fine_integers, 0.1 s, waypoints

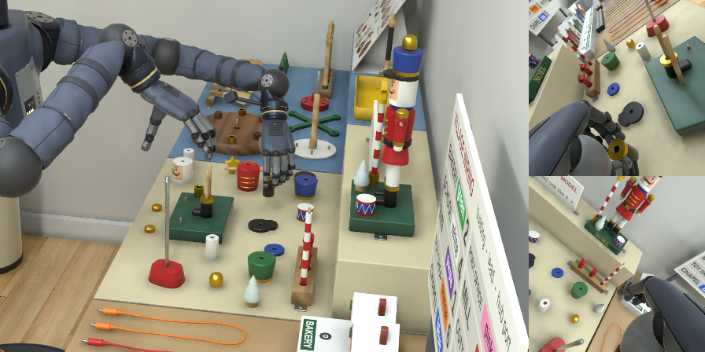R 467 -234 299, 0 0 -100, 100 0 0, 96, tips 15 -12 123, 21 106 124, 4 106 125, -13 107 122, -28 104 102. L 630 122 79, 0 0 -100, -16 99 0, 22, tips 15 -28 125, 21 -64 126, 4 -65 125, -12 -59 122, -27 -60 109. Base. Camera 668 -1728 953, -2 90 -42, 100 5 5
46691,-23429,29868,-22209,-22198,2,9600,1493,-1203,12306,2111,10565,12424,395,10633,12532,-1255,10668,12163,-2814,10436,10223,63004,12184,7856,2559,-31297,57,2182,1494,-2793,12452,2115,-6422,12563,375,-6530,12525,-1234,-5894,12174,-2747,-6044,10946,0,0,0

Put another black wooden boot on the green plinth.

46640,-23440,29890,-22218,-22204,-2,9600,1492,-1200,12307,2112,10562,12425,393,10631,12533,-1256,10666,12164,-2815,10434,10224,59883,11326,12976,6240,-30788,31,742,1594,-3996,12155,2115,-5622,12363,400,-6318,12466,-1235,-5832,12174,-2735,-6112,10947,-46,0,-5
